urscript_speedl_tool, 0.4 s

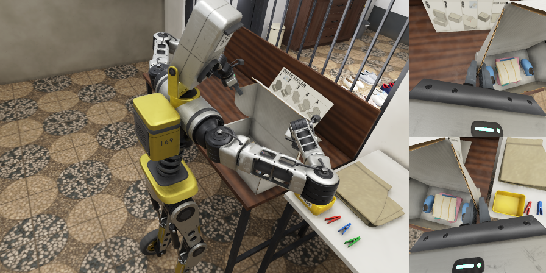R 461 765 887, 40 78 48, 79 -3 -61, 8. L 241 764 1272, 61 79 10, 12 3 -99, 8. Base. Camera 1824, 5 64 76, 100 -8 0

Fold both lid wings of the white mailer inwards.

speedl(in_tool([0.003, -0.061, 0.000, -0.40, -0.01, 0.58]), a=5) # right
rq_move(235) # right
speedl(in_tool([0.001, 0.063, 0.000, 0.39, 0.00, -0.57]), a=5) # left
rq_move(234) # left
set_base([0.000, 0.000, 0.000])
